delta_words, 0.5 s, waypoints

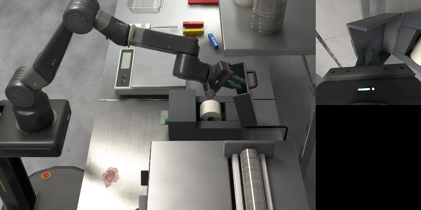R 231 1076 1198, 84 51 18, -52 85 2, 17. Camera 1303, -3 70 72, 100 5 0

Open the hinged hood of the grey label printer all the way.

R right 55 down 16 near 2 tipright 3 open 1
